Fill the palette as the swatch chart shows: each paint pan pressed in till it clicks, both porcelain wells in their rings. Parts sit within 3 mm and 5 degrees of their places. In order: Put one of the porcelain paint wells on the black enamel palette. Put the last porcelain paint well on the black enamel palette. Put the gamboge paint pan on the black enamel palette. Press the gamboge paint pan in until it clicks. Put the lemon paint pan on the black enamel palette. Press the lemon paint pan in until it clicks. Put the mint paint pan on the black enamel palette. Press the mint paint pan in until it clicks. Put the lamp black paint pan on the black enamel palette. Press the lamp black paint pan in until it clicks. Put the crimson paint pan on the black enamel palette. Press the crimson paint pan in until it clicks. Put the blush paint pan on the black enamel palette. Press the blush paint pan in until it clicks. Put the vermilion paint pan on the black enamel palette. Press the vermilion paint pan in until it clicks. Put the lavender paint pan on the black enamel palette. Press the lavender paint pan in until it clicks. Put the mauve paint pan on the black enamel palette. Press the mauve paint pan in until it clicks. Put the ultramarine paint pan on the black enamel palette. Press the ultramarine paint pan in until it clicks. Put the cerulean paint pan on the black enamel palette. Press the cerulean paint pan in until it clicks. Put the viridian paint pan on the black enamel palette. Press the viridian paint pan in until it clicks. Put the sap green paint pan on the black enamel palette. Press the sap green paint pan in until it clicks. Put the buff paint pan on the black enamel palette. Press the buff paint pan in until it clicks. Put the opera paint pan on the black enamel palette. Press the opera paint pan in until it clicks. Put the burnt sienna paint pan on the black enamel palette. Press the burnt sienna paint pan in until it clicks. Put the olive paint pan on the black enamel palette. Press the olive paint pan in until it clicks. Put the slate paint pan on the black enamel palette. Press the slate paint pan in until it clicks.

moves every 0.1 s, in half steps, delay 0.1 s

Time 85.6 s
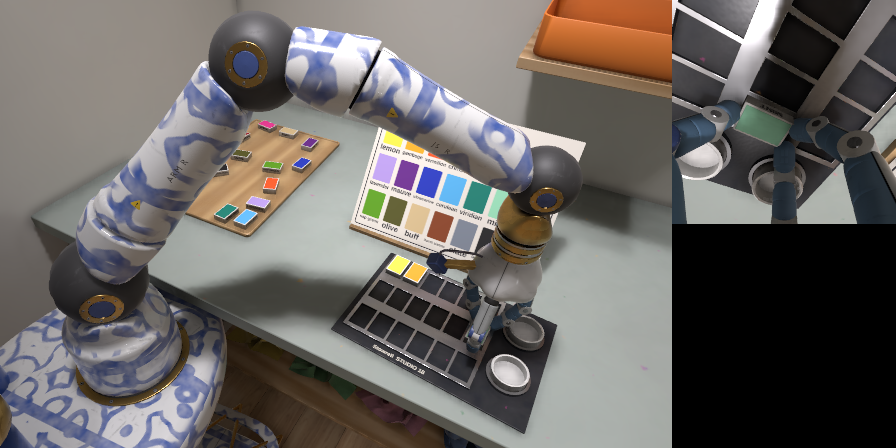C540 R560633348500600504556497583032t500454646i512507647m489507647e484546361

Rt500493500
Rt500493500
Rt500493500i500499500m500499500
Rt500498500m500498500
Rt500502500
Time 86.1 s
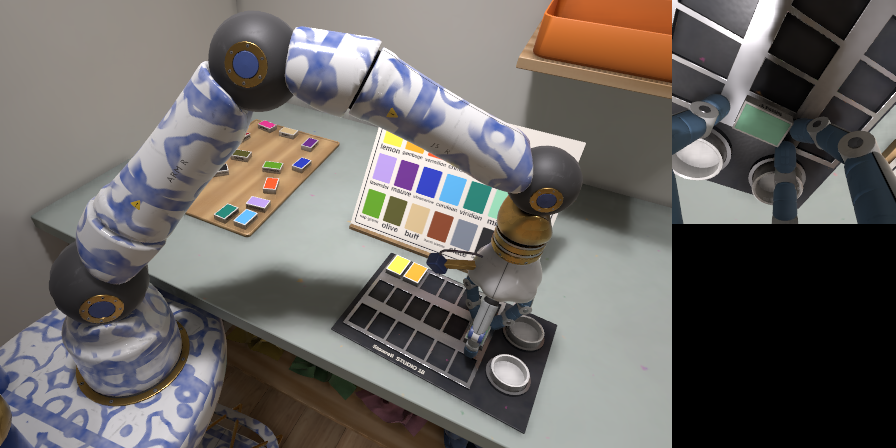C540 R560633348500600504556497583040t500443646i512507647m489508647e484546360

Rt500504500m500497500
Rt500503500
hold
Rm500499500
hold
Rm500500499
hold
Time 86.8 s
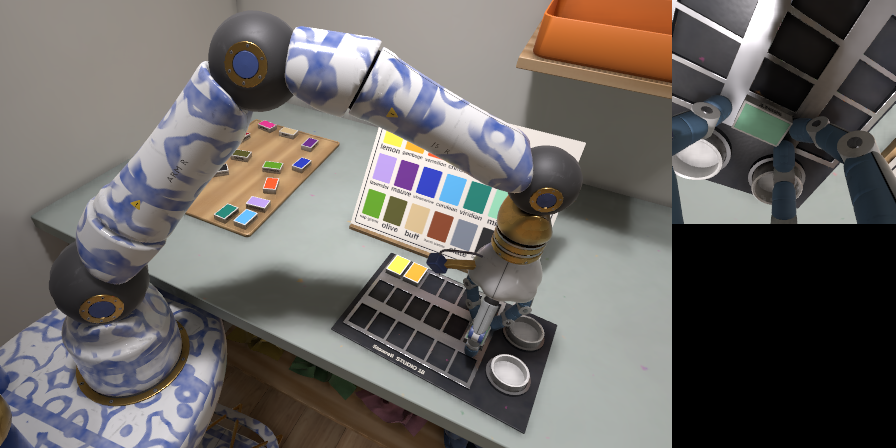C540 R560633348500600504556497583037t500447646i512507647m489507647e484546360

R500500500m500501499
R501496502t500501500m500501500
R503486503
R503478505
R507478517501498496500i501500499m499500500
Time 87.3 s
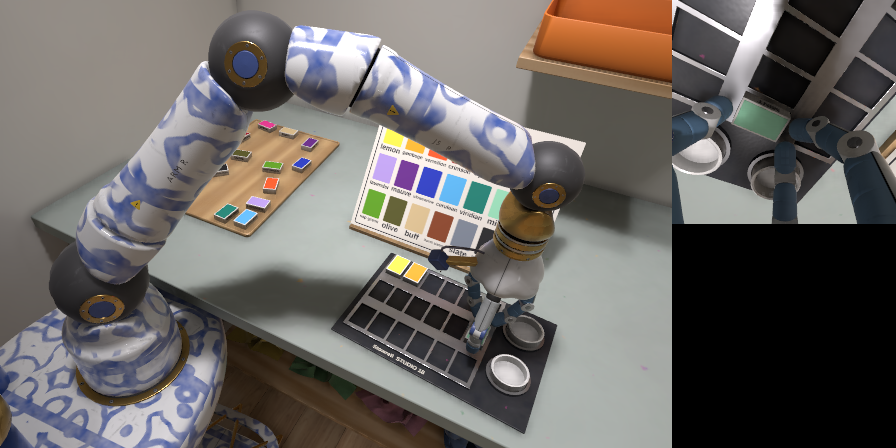C540 R561631348500600504556497583037t500448646i512507647m489508647e484546361

R515480527502498494500i501501499
R516488530506498493500m498500500
R513498525509498492500i501501500
R508508515
R503516505502500499500i501500500
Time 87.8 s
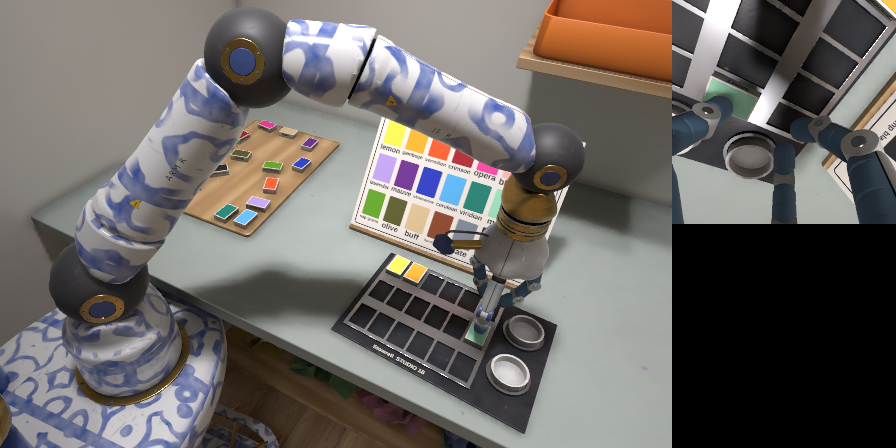C540 R564628354506600508554490583039t500448646i512508646m487508647e483545361

R500520500
R500520500
Rt500498501
R501518502t500496502
Rt500495503
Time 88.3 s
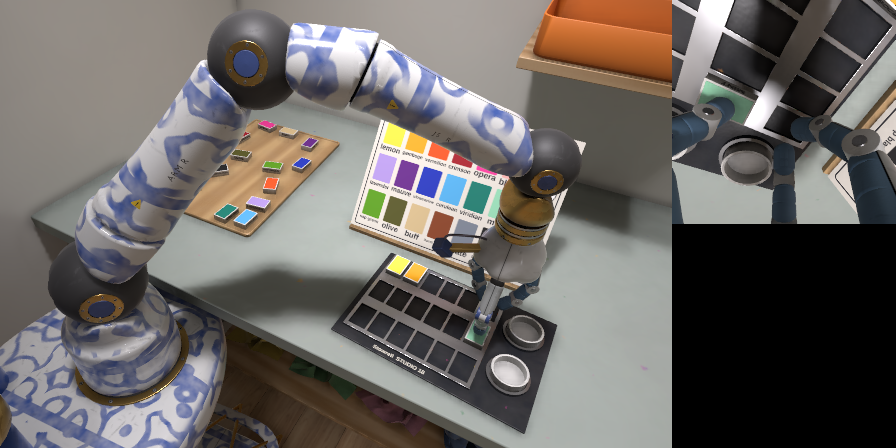C540 R564630354505600507555492583038t500449646i513508646m487508647e484546361

Rt500494504
R500514500t500500502
R500502500
R498486501
R486478511505506497500
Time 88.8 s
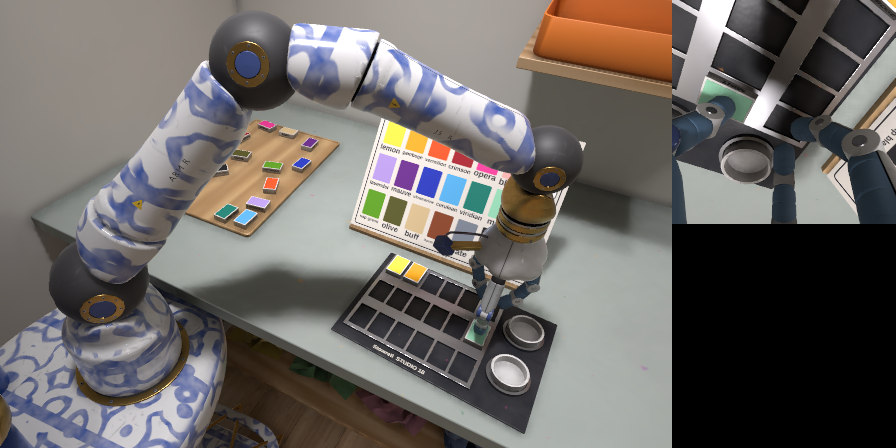C540 R564630355504600507554492584039t500449648i513508646m487508647e484546362

R470478522503510497500
R450486541501512498500
R434490553499514502500
R422494566499514502500
R417498569499514502500
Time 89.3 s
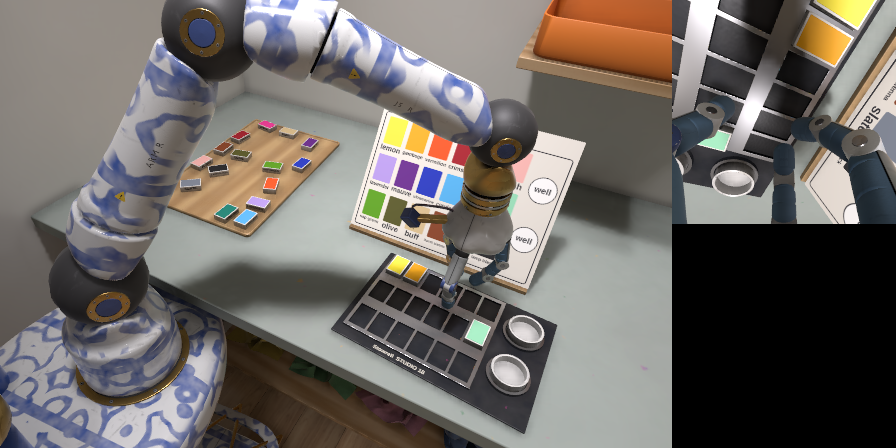C540 R550625366506600507563491577039t500449648i513508646m487508647e469537364

R412498570499516502500
R414500570499516504500
R414500572499514504500
R414500572499514504500
R412498570499514504500
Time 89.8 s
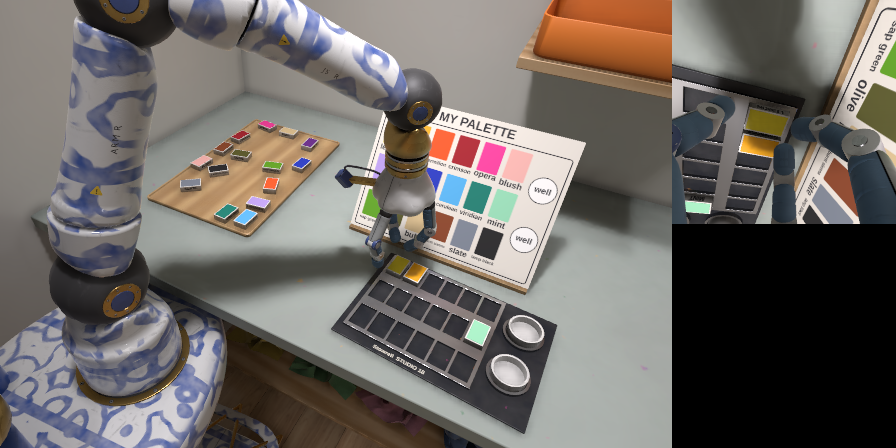C540 R527625385506600505573492567039t500449648i513508646m487508647e452530362

R414500570499516504500
R414500572499516504500
R414500572501514504500
R414500572501514504500
R412500572499516504500
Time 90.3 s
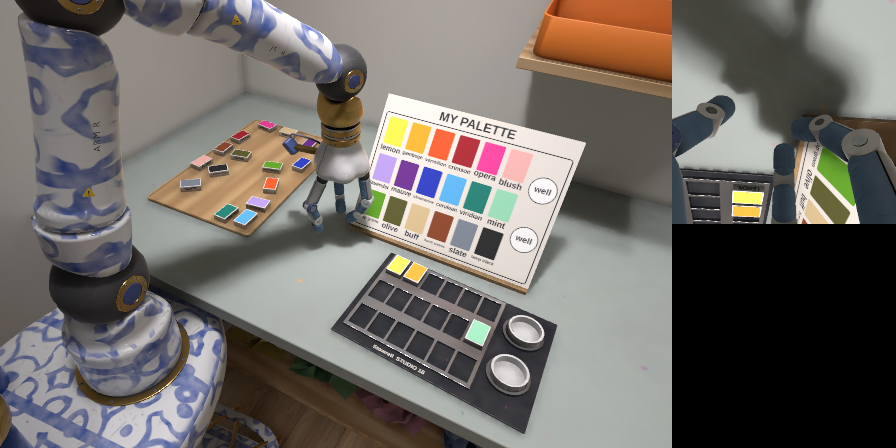C540 R504625403504600503582495557039t500449648i513508646m487508647e442528358

R414500570499516502500
R414498570501514502500
R414498570501514504500
R414500570501516504500
R414502570501516504500
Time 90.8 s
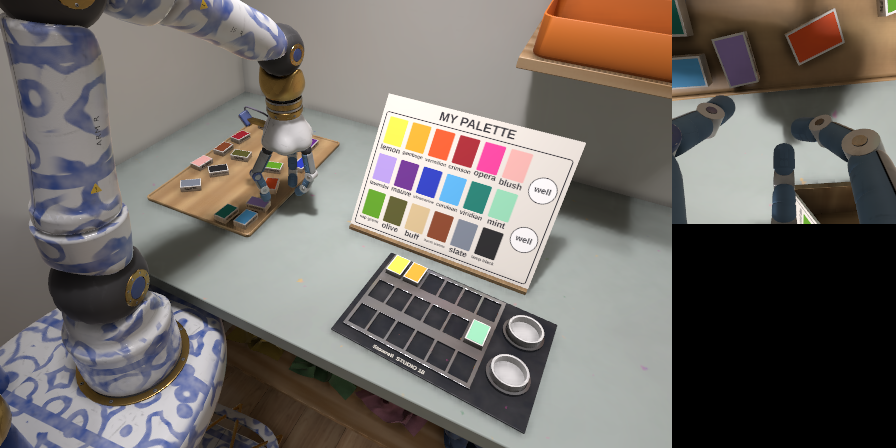C540 R484625420503600501589497546039t500449648i513508646m487508647e439527359

R414500570501514504500
R414500572501514504500
R415502569501514502500
R420506564501514502500
R431510557501514504500
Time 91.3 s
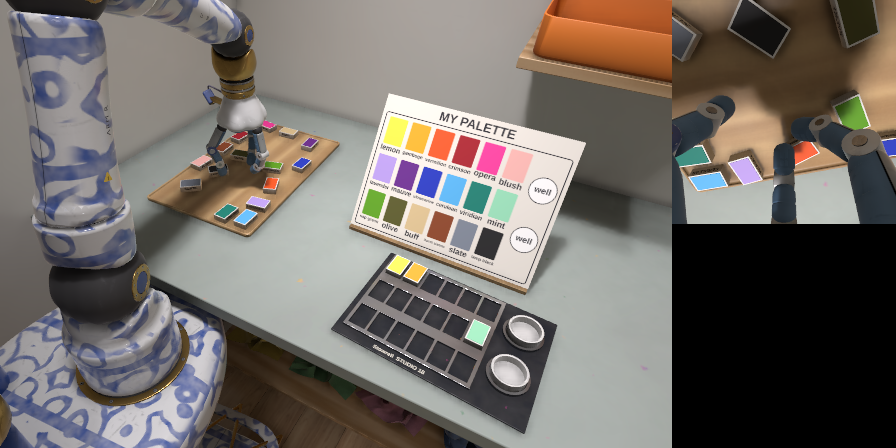C540 R459626440502600500595498532039t500449648i513508646m487508647e435530369

R450514541501512504500
R464514529499510502500e486508527
R483508514
R494504505502502501500
hold
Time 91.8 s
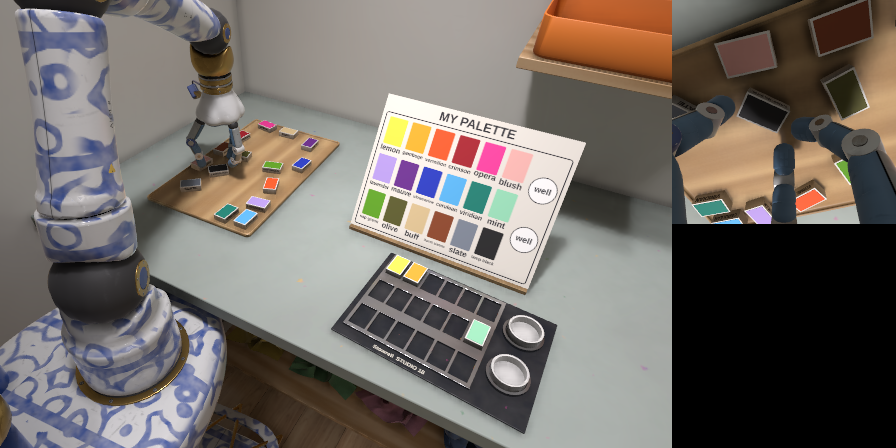C540 R451628447500600499597500525039t500449648i513508646m487508647e433531375

hold
R499504502500494500500
R499510504500490500500
R501520502500492500500
R502526501
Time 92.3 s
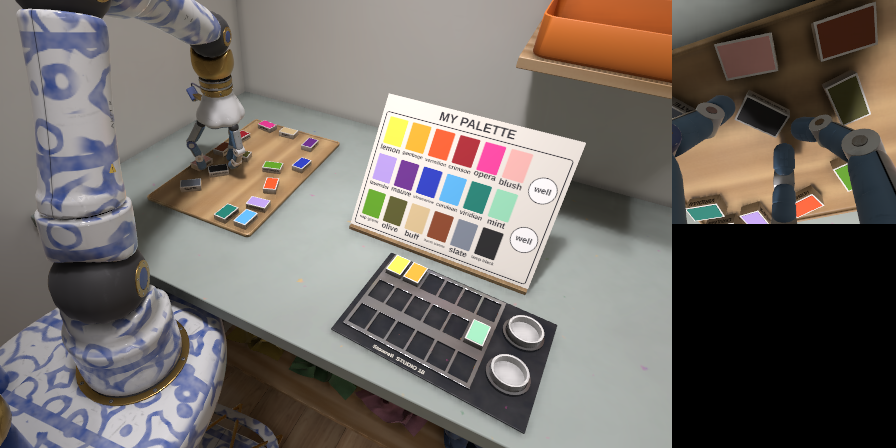C540 R451630447500600500596500529039t500449648i513508646m487508647e433532376

R500518500
hold
hold
hold
Rt500507500i498499500m502499500
Rt500506500
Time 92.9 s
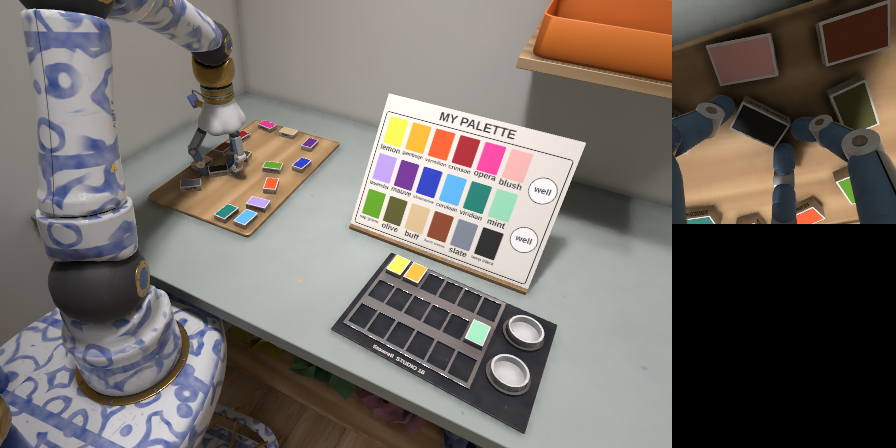C540 R451633447500600500595500530037t500450648i513507646m487508647e433532377

Rt500504499
Ri498499500m502498500
hold
Rt500503499i499498500
Rt500504499i499498500m503497499
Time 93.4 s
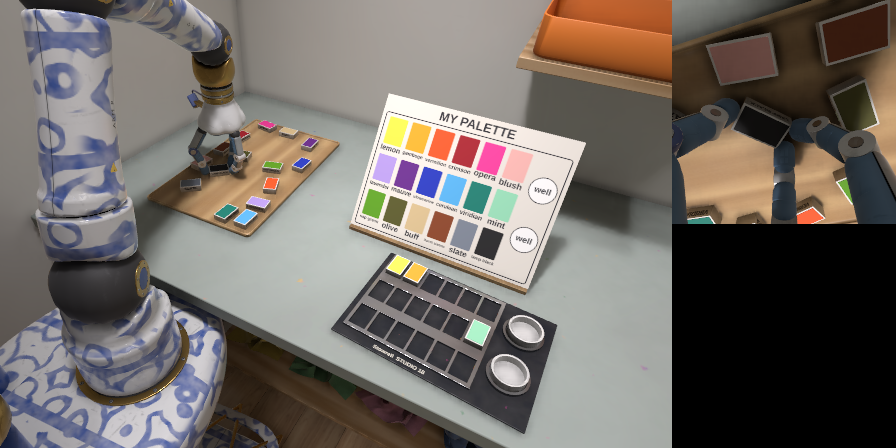C540 R451633447500600500595500530033t500453648i511507647m489507647e433532377

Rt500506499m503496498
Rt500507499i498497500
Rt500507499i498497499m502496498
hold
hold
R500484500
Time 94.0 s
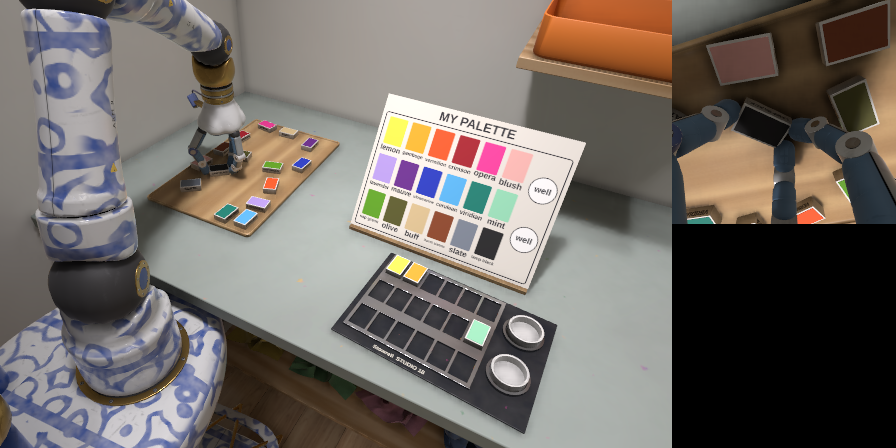C540 R451633447500600500595500530031t500454647i511506647m489506647e433532377

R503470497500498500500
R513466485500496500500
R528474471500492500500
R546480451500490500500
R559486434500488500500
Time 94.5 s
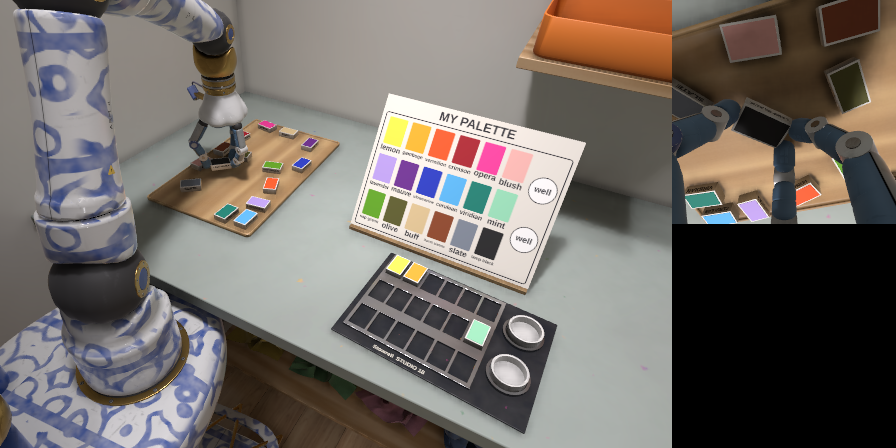C540 R455627443500600500594500534031t500454647i511507647m490506647e434530370

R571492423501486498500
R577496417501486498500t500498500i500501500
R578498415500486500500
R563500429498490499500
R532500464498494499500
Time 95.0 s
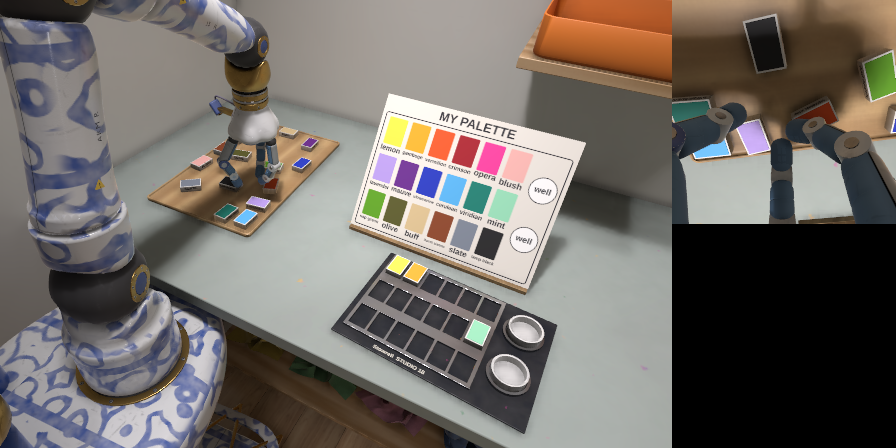C540 R472625424500600502590499544026t500458646i510505647m491503646e437527359

hold
hold
R500500500500500500500t500494500m499503501
Rt500493501
Rt500493501
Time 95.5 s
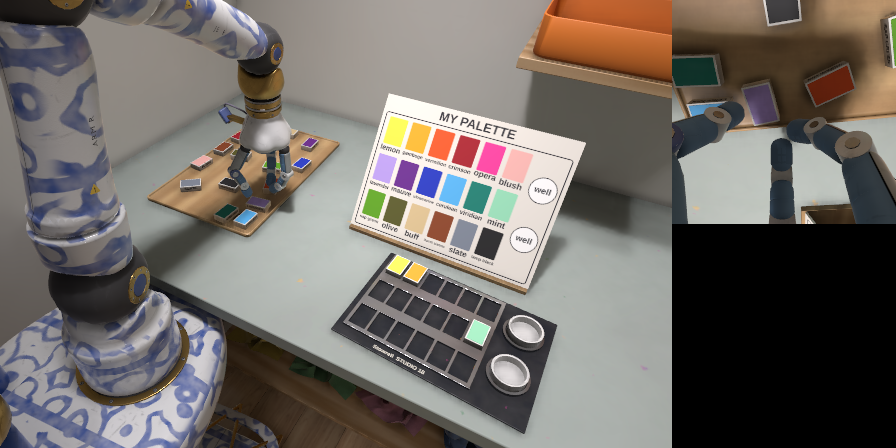C540 R476625420500600502588499547027t500456646i510506647m491503646e437527357

Rt500493500
hold
hold
hold
hold
hold
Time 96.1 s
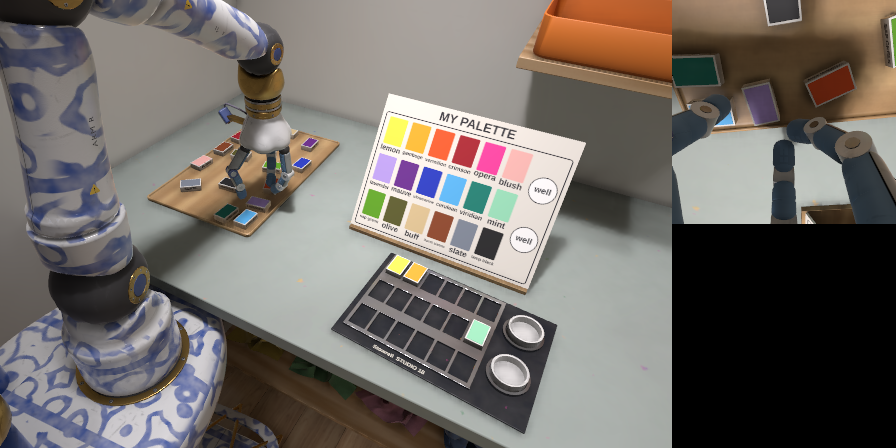C540 R476625420500600502589499547035t500446647i510506647m490506646e437527356

R493500504500516500500
R484500512500532500500
R471498519500546500500
R463500525499552502500
R458500527499554502500
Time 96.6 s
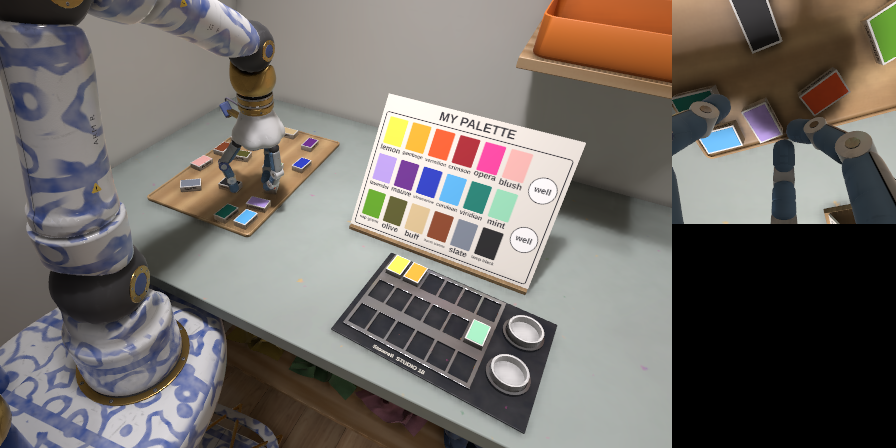C540 R471625423500600501598499518035t500446647i510506647m490506646e436527357

R455502531499556502500
R457506527500556500500
R462510524500554500500
R471514519499546502500
R481514513499536502500
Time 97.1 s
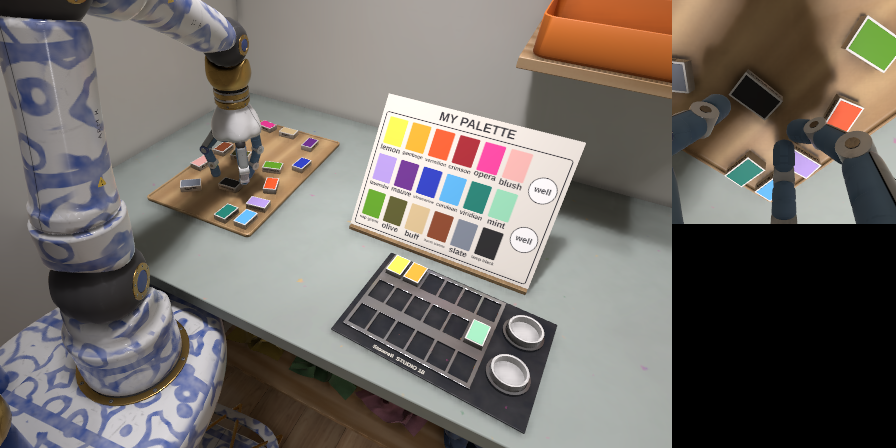C540 R461627430500600500596499470035t500446647i510506647m490506646e435528362

R489508507502522501500
R498502501502508501500
R501500498
hold
hold
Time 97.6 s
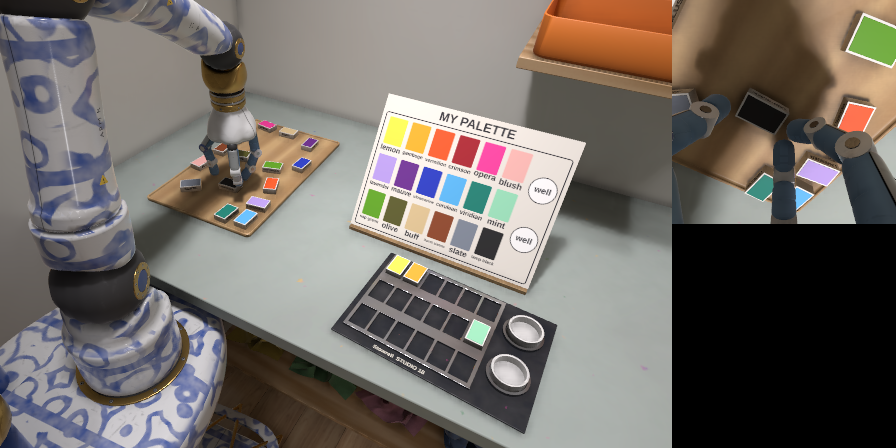C540 R459629430500600500592500461035t500446647i510506647m490506646e435528363

R502504499500502500500
R502512499
R501520498500502500500
R501524498
R501518498
R500506500500500500500
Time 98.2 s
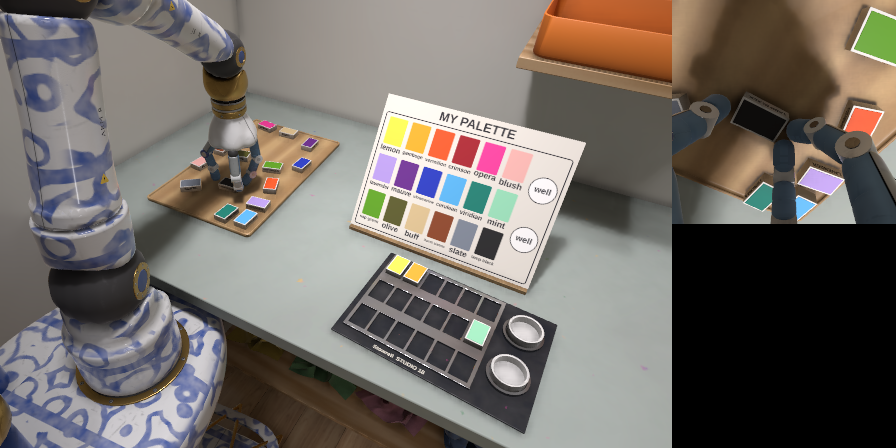C540 R460632430500600500592500460035t500446647i510506647m490506646e435528364

R500500500
hold
Rt500507500
hold
Rt500507500
Rt500506500
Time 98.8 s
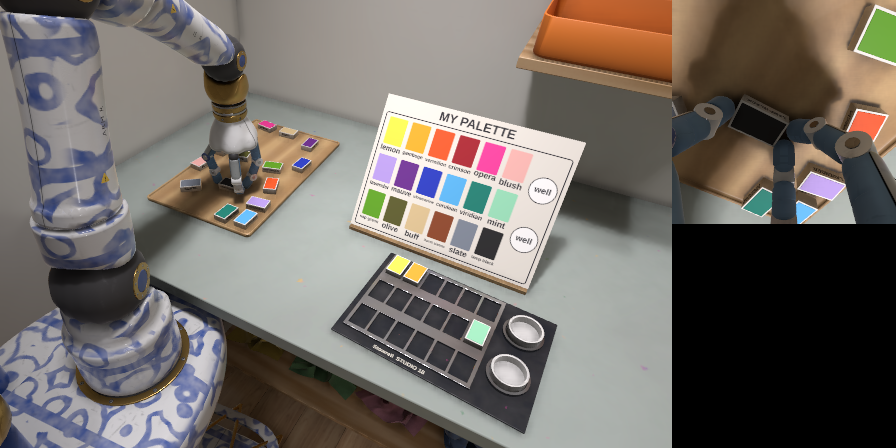C540 R460633430500600500592500460032t500450647i510506647m490506646e435528365

Rt500507499
hold
Rt500507499m499498500
Ri501497499m499497500
hold
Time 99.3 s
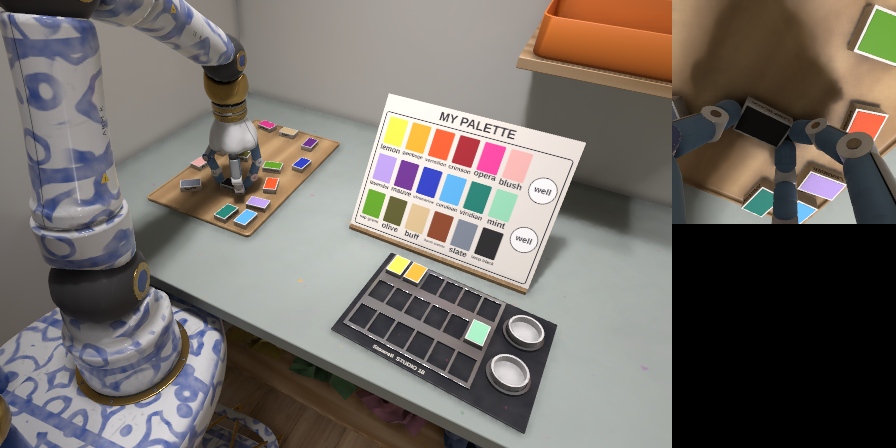C540 R460633430500600500592500460031t500455646i510507647m490507647e435528365

Rm500496499
Rt500505500i500496499
hold
hold
R500484500
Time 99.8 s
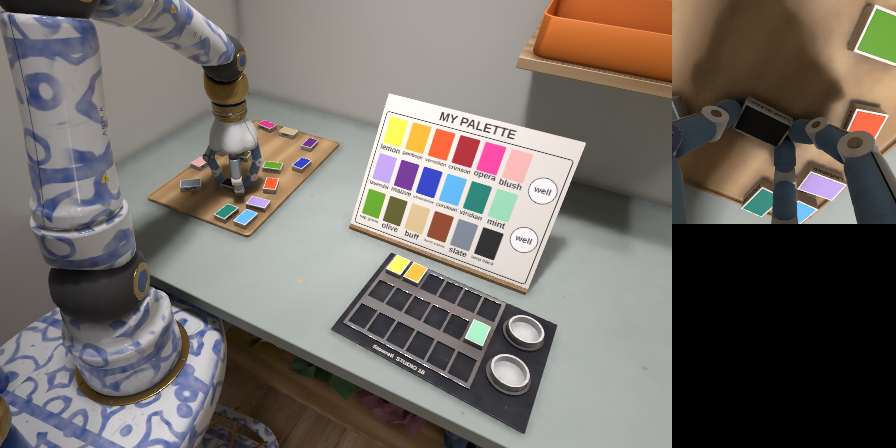C540 R460633430500600500592500460031t500454647i510507646m490507647e435528365

R502470499500498500500
R512468487500492500500
R527474473498484499500
R545480455500476500500
R559486441500470500500
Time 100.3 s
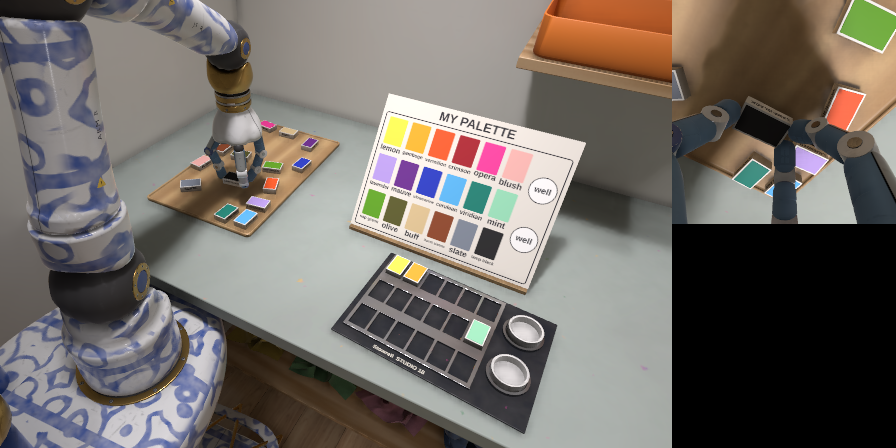C540 R463627426500600500595500468031t500454647i510507646m490507647e435527360

R569492429498468499500
R575496422498470499500
R578498421498470499500
R578500421498470499500
R578500421499468498500
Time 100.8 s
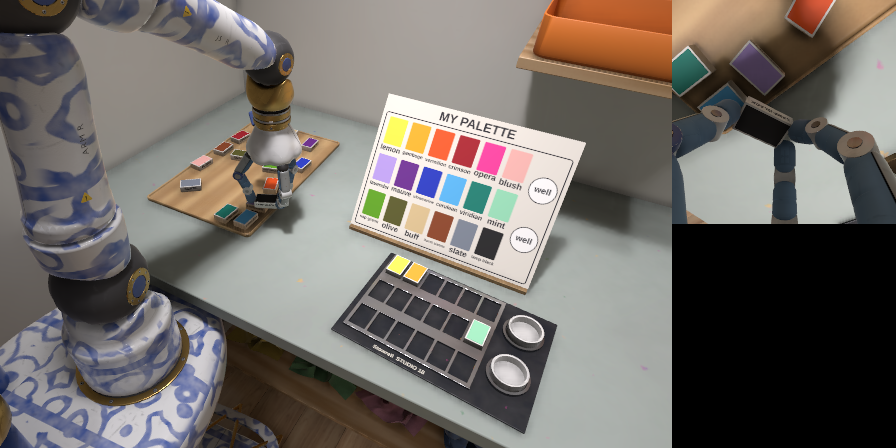C540 R482625407499600500600501495031t500454647i510507646m490507647e437526351

R578500421499468498500
R578500421498470499500
R578500421498470499500
R578500419499470498500
R578500421497470497500
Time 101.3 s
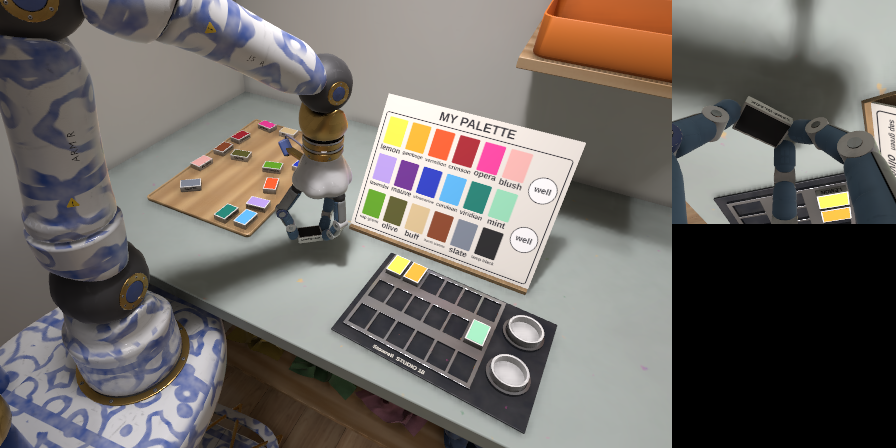C540 R502625386499600501597501524031t500454647i510507646m490507647e439526349

R580500422496468499500
R580500422498468499500
R578500419499470498500
R578500421499470498500
R578500421498468499500
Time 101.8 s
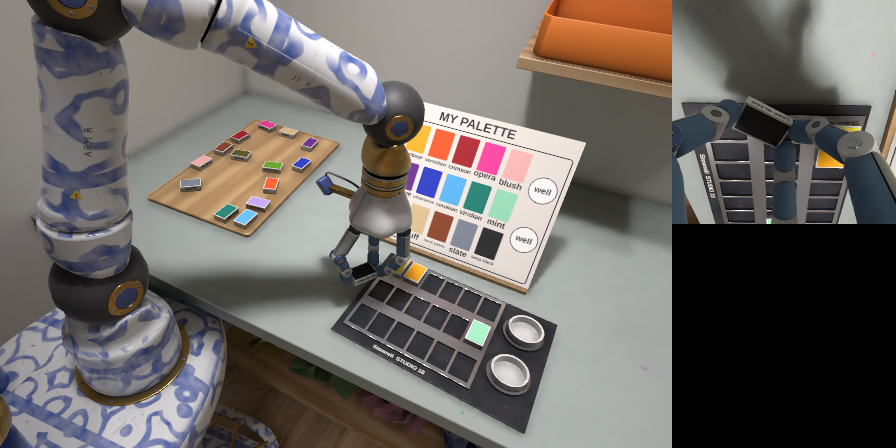C540 R525625363499600501585500552031t500454647i510507646m490507647e451529358

R580500422498470499500
R578500421499470498500
R577502423499470498500
R569506431499470498500
R563512437499470498500
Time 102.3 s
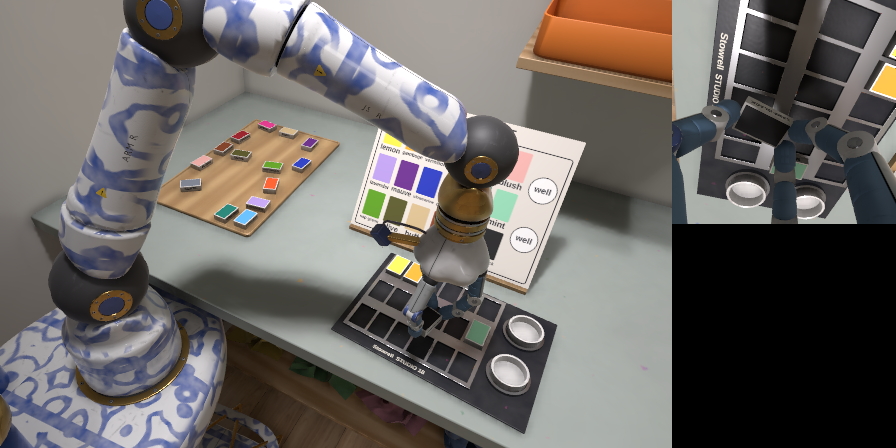C540 R544626343499600501567500574031t500454647i510507646m490507647e470537360

R547514454499474498500
R532514470499480498500
R515510486498488499500
hold
hold
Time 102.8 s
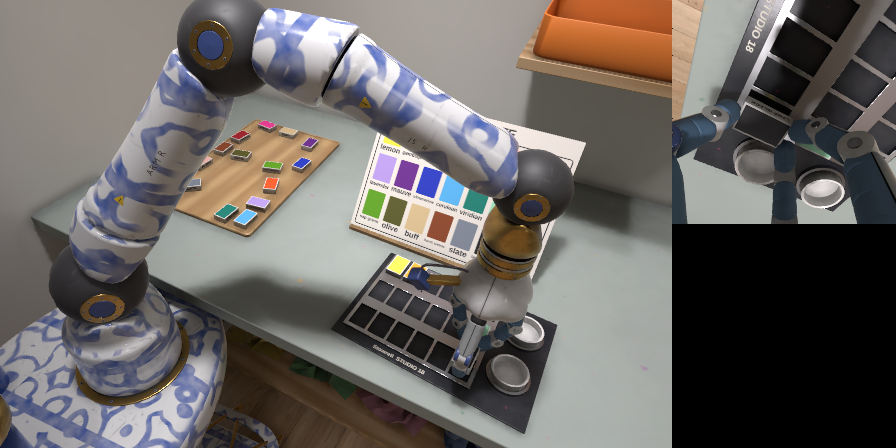C540 R552629335499600500555500583031t500454647i510507646m490507647e478541358

hold
R500498500501500498500
hold
R500504500
R502510501e507506511
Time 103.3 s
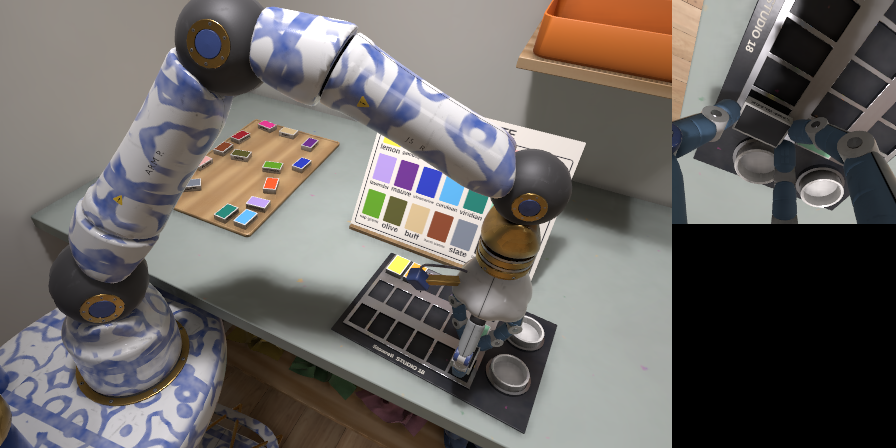C540 R552629336500600500555500583031t500454647i510507646m490507647e477541358

R502514501e507508511
R502516501e507506504
R500514500
R500510500
R500506500
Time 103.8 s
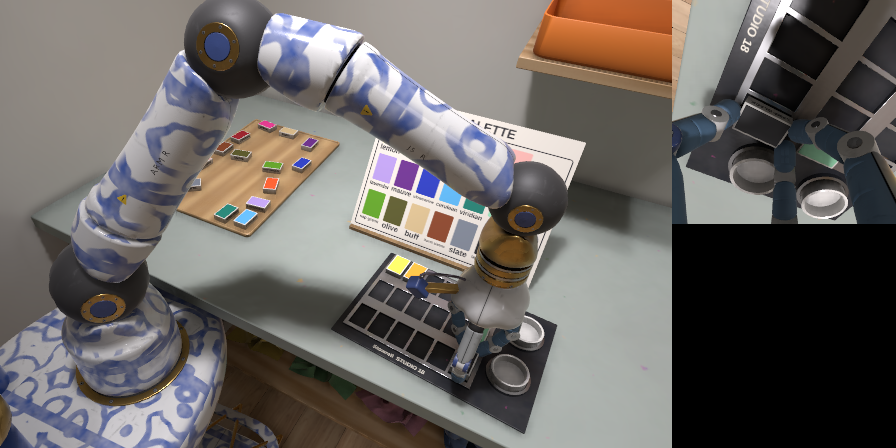C540 R552632336500600500555500583031t500454647i510507646m490507647e479542359

hold
hold
hold
Rt500493500i502501500m498501500
hold
Rt500493500
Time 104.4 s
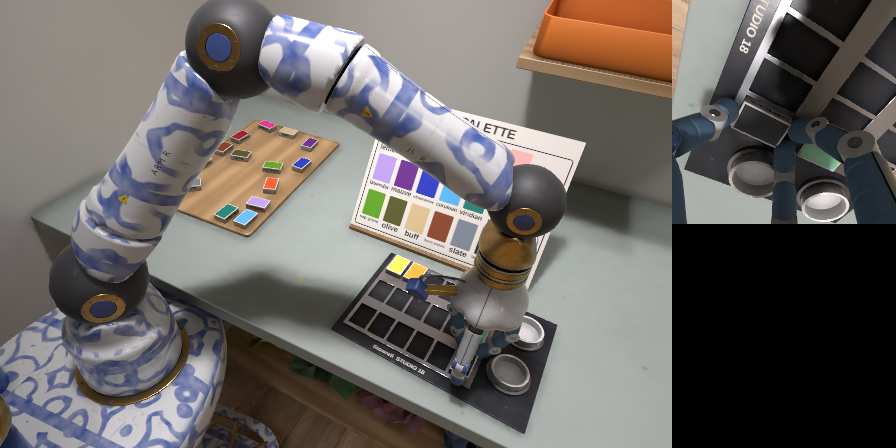C540 R552633336500600500555500583035t500449647i511507646m489507646e479542360

Rt500495500m498501500
Rt500499500i501501500
Rt500501500
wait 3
R499498502
R501494502
R501486502
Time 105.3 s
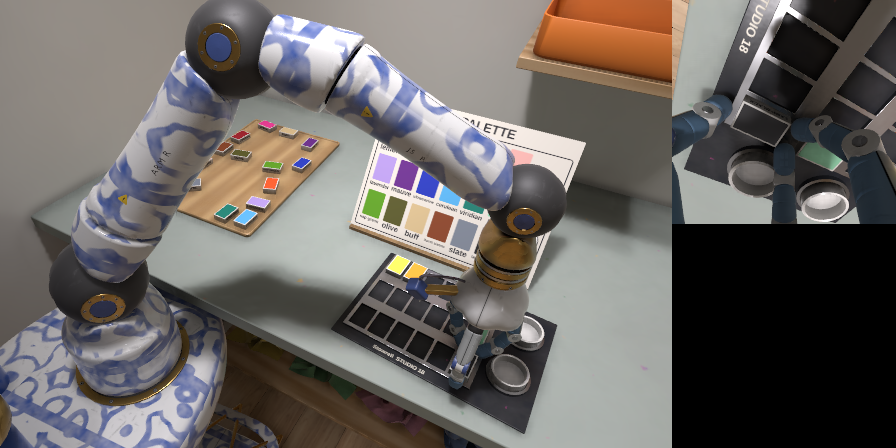C540 R552633336500600500555500583040t500447647i513508646m487508647e479542360

R503478505
R510478516505500497500
R517482526510500495500
R517490526511500493500
R514498523511500493500
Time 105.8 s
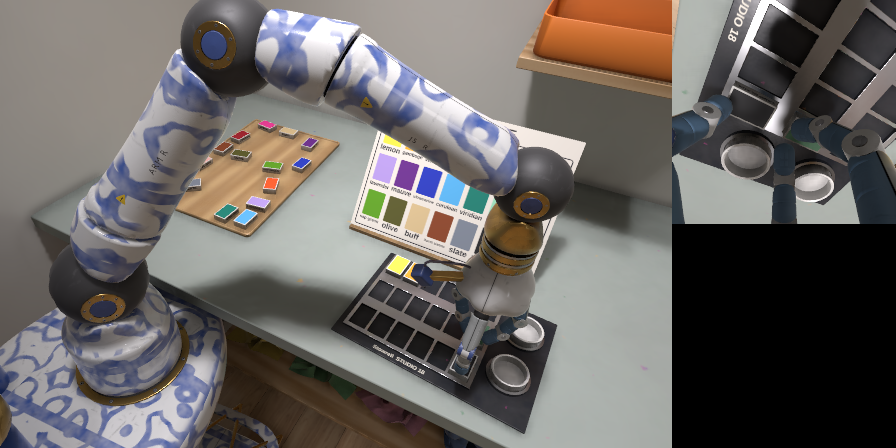C540 R555628340503600504555495583040t500447647i513508646m487508647e478541359

R509508513508500494500
R503516505
R500520500
R500520500
R499520502t500501500
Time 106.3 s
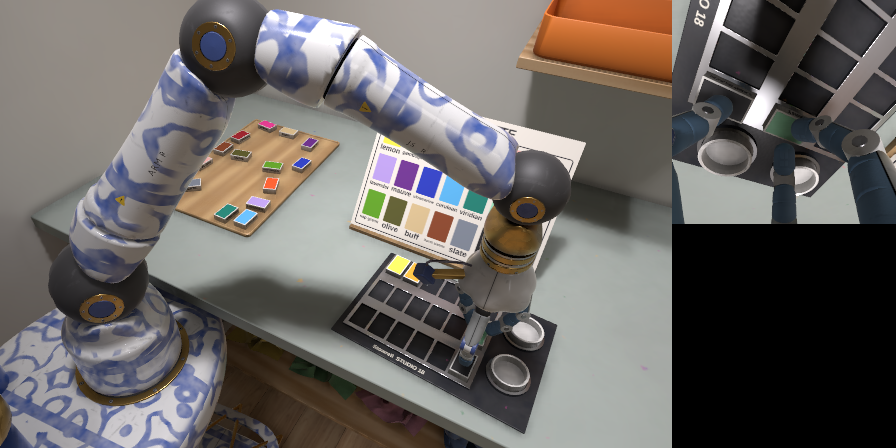C540 R556630342506600508555490583039t500447647i513508646m487508647e479541359

R499518502
Rt500499501
Rt500497502
R501512502t500498502
R499498502t500499501
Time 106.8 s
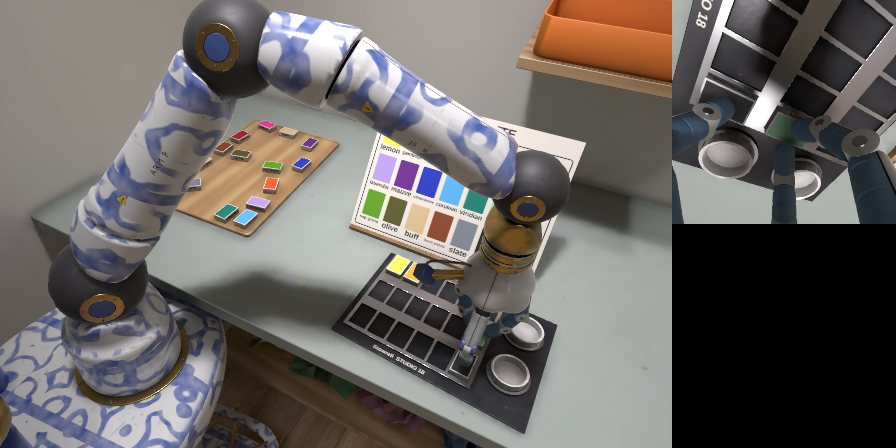C540 R556630342505600506555492583038t500449646i513508646m487508647e479542359

R497484503507498498500
R486476511505492497500
R474478524502486499500
R458486542500480500500
R444490556499476502500
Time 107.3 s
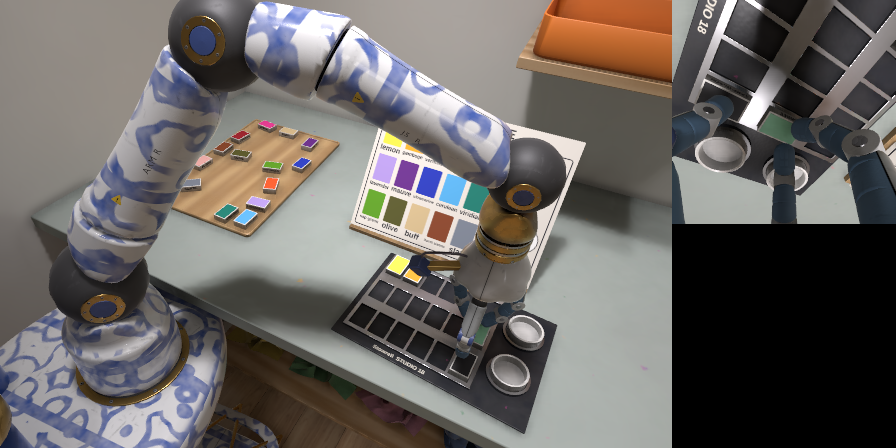C540 R554627345505600508550490586039t500448647i513508646m487508647e475539358

R434494566498474501500
R430498573498474501500
R427500576499474502500
R427500576499474502500
R431500578499474502500
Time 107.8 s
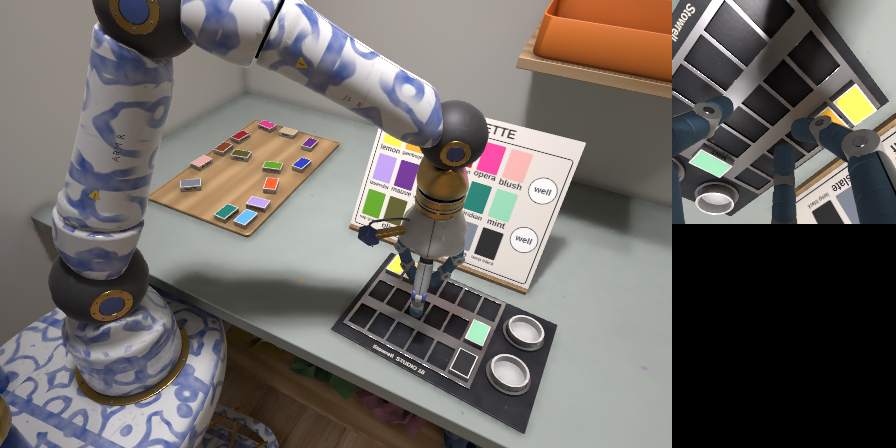C540 R536625362503600508529491595039t500448647i513508646m487508647e459532358

R430498581498474501500
R430498581498476501500
R430500579499476502500
R432500580499474502500
R434500582499474502500
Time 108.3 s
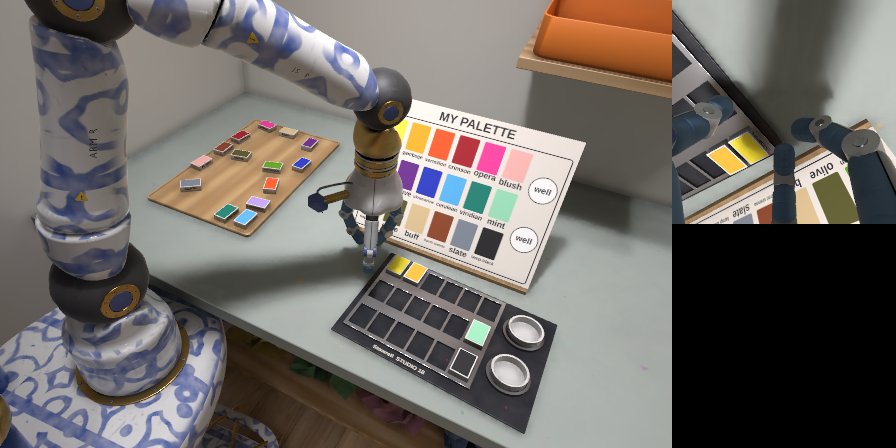C540 R518625383501600506507494600039t500448647i513508646m487508647e447528356

R433500586499474502500
R433500586499474502500
R430500588499474502500
R432500588499474502500
R434500589499474502500
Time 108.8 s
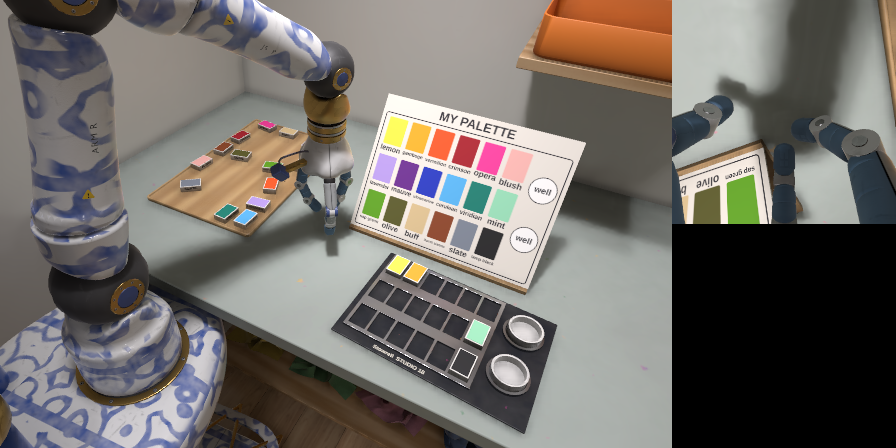C540 R500625405500600505483495598039t500448647i513508646m487508647e443527357

R436500589500474500500
R435500591500474500500
R435500591500474500500
R435500593500474500500
R437500594500476500500
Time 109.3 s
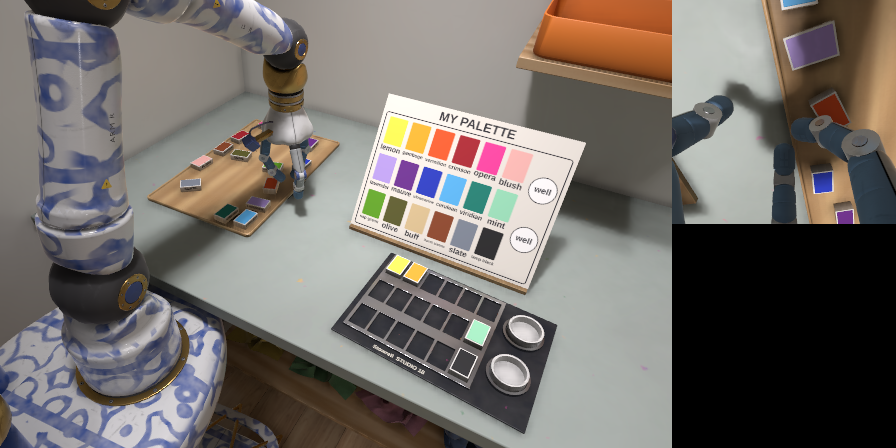C540 R481625431499600502458497591039t500448647i513508646m487508647e442530368

R438500594500476500500
R440500595500474500500
R440500595500474500500
R439500599500474500500e490532568
R439502599500476500500
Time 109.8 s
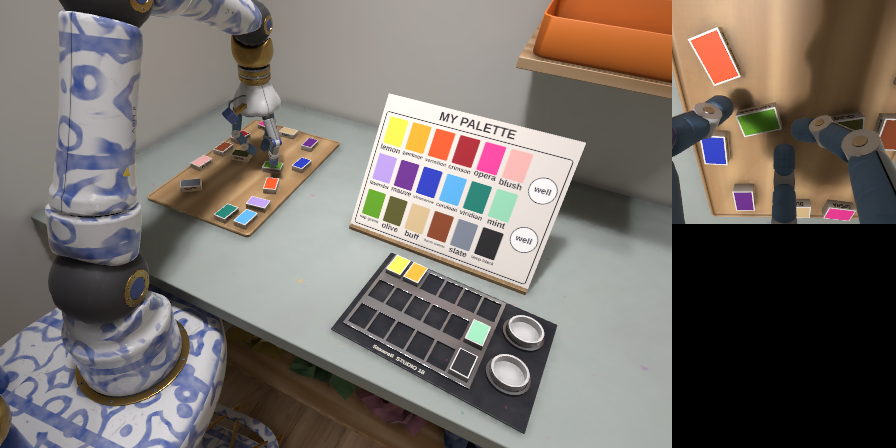C540 R467625454499600501440499580039t500448647i513508646m487508647e442535381

R439504599501474498500
R448506591502474499500
R453510580502476499500
R467514561500480500500
R477514541500484500500
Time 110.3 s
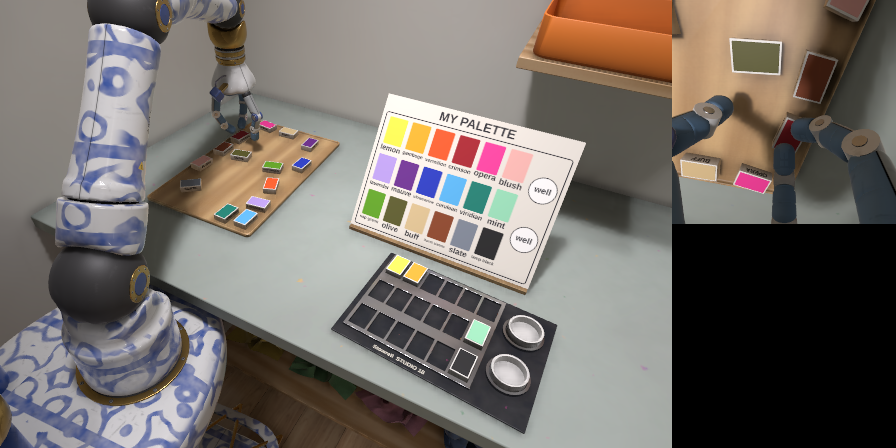C540 R452627478500600500423500564039t500448647i513508646m487508647e440546400

R490508520502490501500
hold
hold
hold
Rt500510500i497498500m503498500
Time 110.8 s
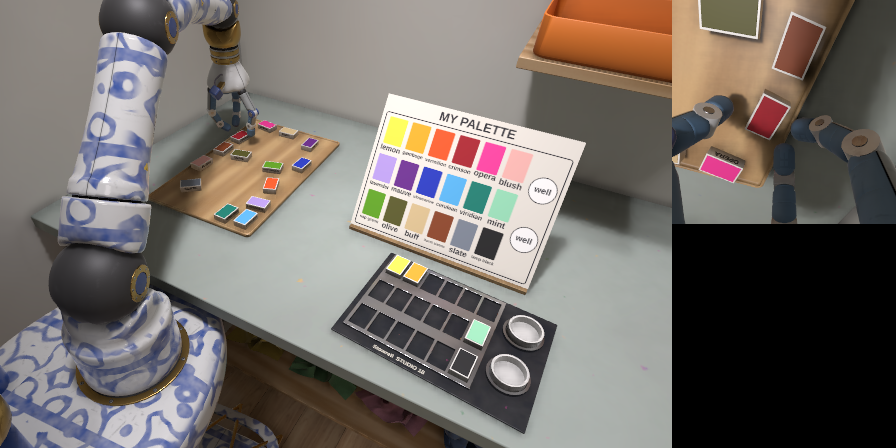C540 R449629484500600500418500558039t500448647i513508646m487508647e439551405

Rt500512500
Rt500511500
hold
R500500500
hold
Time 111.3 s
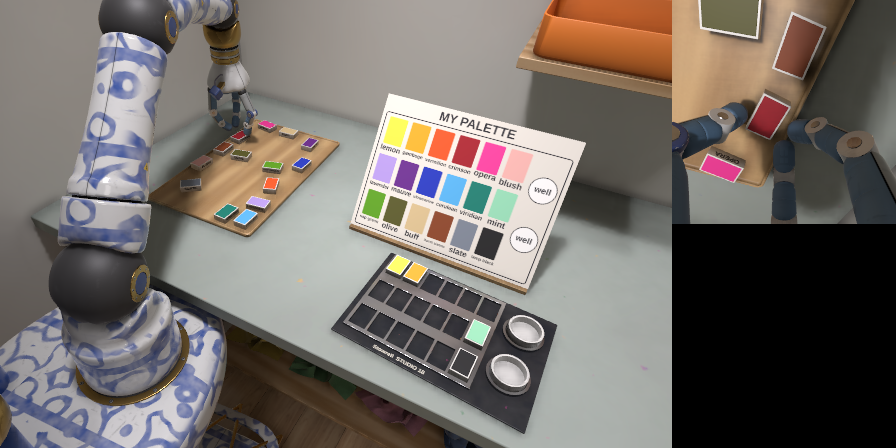C540 R449629484500600500418500558026t500460647i510506646m490506647e439551404

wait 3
R502506501500498500500
R501514502
R501522502501498498500
R500524500
R501516498
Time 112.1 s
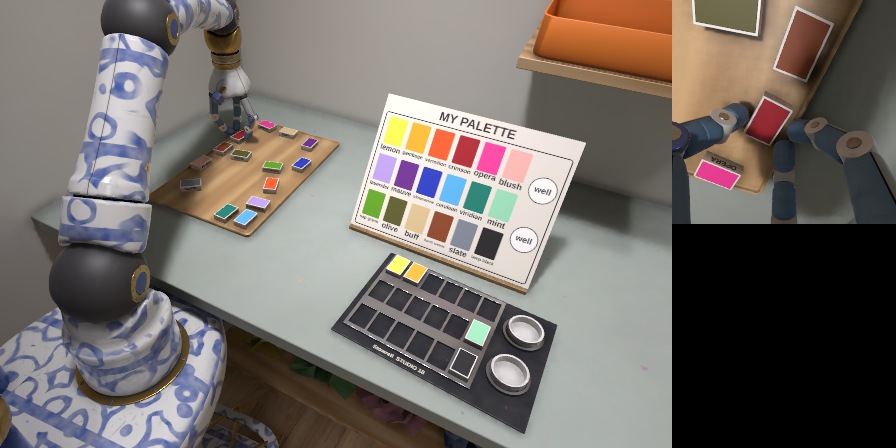C540 R449633484500600500418500557026t500461647i510506646m490506647e439552405

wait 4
R500500500
hold
hold
Rt500505500
Rm499500501
Ri500499501
